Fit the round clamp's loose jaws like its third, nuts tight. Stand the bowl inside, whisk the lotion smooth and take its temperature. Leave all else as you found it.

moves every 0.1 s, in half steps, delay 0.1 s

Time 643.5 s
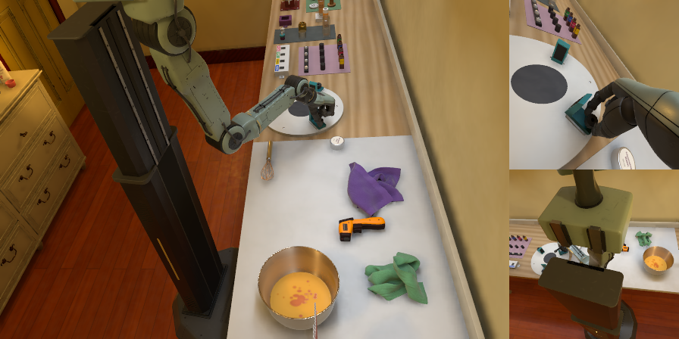C544 R531760579500600500579500561001t504542649i536571650m508554584r486550575e450700495

Rt511506498i494494497
Rt512506498i494493497
Rt512507498i494493497
Rt511508498i494492497
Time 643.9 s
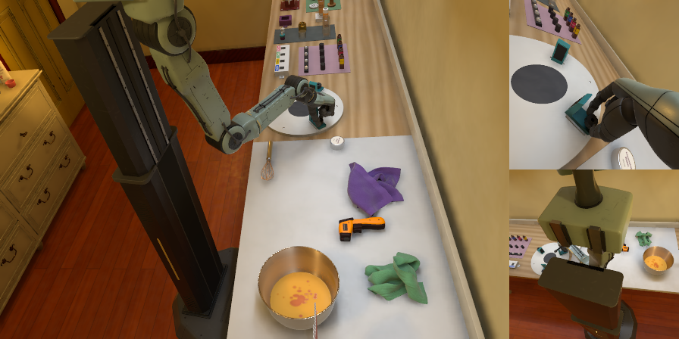C544 R531760579500600500579500561007t509538649i531575650m508554584r486550575e450700495

Rt510509497i495491497
Rt503499500i498501500
Rt501497500i500504500
Rt500496500i501505500
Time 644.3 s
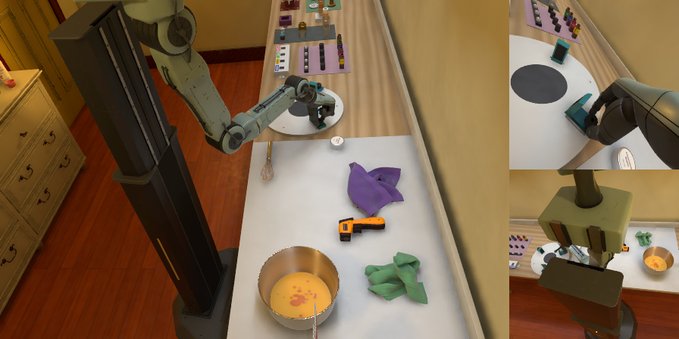C544 R531760579500600500579500561013t514534649i526579650m508554584r486550575e450700495

Rt497498500i503503500
Rt492501500i508499500
Rt488505500i511494500
Rt488508500i511492500
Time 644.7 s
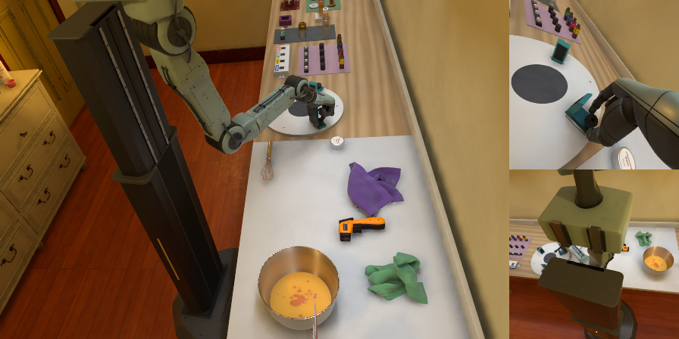C544 R531760579500600500579500561014t506534649i534580650m508554584r486550575e450700495

Rt494508499i506492499
Rt502510499i499491498
Rt508511499i494489498
Rt509510499i493489498
